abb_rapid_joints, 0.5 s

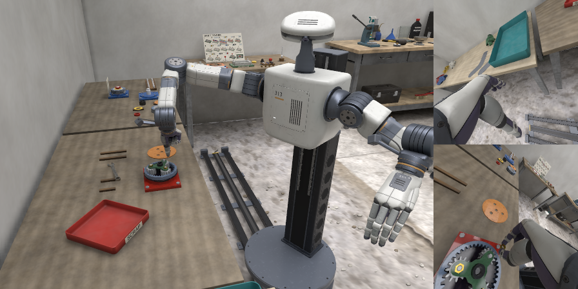R joints 106 53 -118 105 -84 109 2, 440 -357 92, 1 0 -100, -69 -73 0, 1, tips 16 36 124, 17 59 126, 6 45 62, -10 43 56, -22 42 50. L joints -16 65 46 122 72 -89 12, 409 473 188, 0 0 -100, -100 0 0, 96, tips 15 12 123, 21 -106 124, 4 -106 125, -13 -107 122, -28 -104 102. Torso joints 611. Base. Camera 1121 652 705, -62 -65 -44, -72 69 -1
T_ROB_R: MoveAbsJ [105.8,53.1,-118.5,104.8,-83.6,109.3,2.0], vmax, fine, tool0;
T_ROB_R: g_MoveTo 1.2;
T_ROB_R: Set_thumb [15.5,35.9,123.7];
T_ROB_R: Set_index [16.6,58.8,125.5];
T_ROB_R: Set_middle [6.3,45.4,62.2];
T_ROB_R: Set_ring [-10.3,43.1,55.8];
T_ROB_R: Set_little [-22.2,41.9,50.4];
T_ROB_L: MoveAbsJ [-16.4,64.7,46.0,121.9,72.2,-89.4,12.5], vmax, fine, tool0;
T_ROB_L: g_MoveTo 96.0;
T_ROB_L: Set_thumb [15.0,12.0,123.1];
T_ROB_L: Set_index [21.1,-105.6,124.2];
T_ROB_L: Set_middle [4.0,-106.2,125.3];
T_ROB_L: Set_ring [-12.6,-106.9,121.5];
T_ROB_L: Set_little [-28.1,-104.4,102.2];
Set_torso [610.6];
Set_base [0.0,0.0,0.0];

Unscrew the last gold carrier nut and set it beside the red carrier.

T_ROB_R: MoveAbsJ [107.3,62.9,-126.9,127.8,-117.4,99.5,-32.5], vmax, fine, tool0;
T_ROB_R: g_MoveTo 0.0;
T_ROB_R: Set_thumb [16.8,47.0,120.3];
T_ROB_R: Set_index [18.1,46.9,121.4];
T_ROB_R: Set_middle [6.2,44.8,62.9];
T_ROB_R: Set_ring [-10.5,43.4,55.7];
T_ROB_R: Set_little [-21.8,41.9,50.3];
T_ROB_L: MoveAbsJ [-16.4,64.8,46.0,121.9,72.3,-89.4,12.5], vmax, fine, tool0;
Set_torso [609.5];
Set_base [0.1,0.1,0.0];
